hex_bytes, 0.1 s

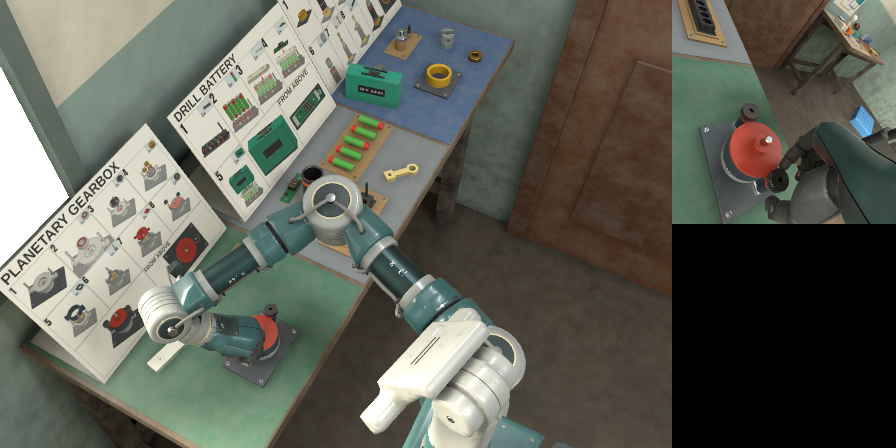R -191 1177 569, 0 100 -1, 98 1 18, 19, tips 15 23 124, 15 71 125, 7 43 74, -10 40 66, -22 39 59. Base. Camera 1265, -1 81 59, 100 2 0

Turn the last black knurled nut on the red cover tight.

8067FD7FE80A7FC57FCBD800800800800800800800800800800800800800800800800800800
